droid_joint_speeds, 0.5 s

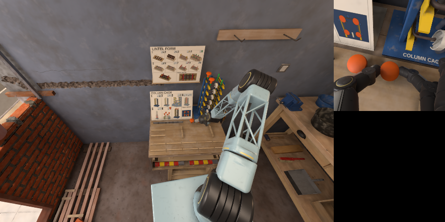R joints 39 68 15 101 -24 -18 75, 769 -263 56, 57 3 -82, 6 -100 0, 36, tips 0 -30 175, 30 112 167, 0 29 177, -30 112 167. Torso joints 728. Base. Camera 18 190 1079, 67 -11 -74, -16 -99 0

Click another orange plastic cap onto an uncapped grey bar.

[0.03, -0.12, 0.03, 0.08, 0.01, 0.05, 0.00, 0.86, 0.000, 0.000, 0.000, 0.000, -0.021, 0.010, 0.000, 0.000, 0.000, 0.000, -0.019, 0.010, 0.000, 0.000, 0.000, 0.000]
